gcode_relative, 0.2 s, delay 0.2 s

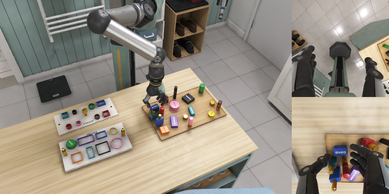R 220 -547 67, -1 0 -100, 74 68 -1, 51, tips 0 -35 145, 23 33 146, 0 34 147, -23 33 147. L 484 29 315, 0 0 -100, 0 -100 0, 126, tips 0 76 145, 23 -74 147, 0 -74 147, -23 -74 147. Base. Camera 378 -1433 1122, -15 65 -75, 97 23 0

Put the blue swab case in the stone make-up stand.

T1 G91 G1 X1.2 Y-0.2 Z-13.0 A0.0 B0.0 C0.0 S51.2
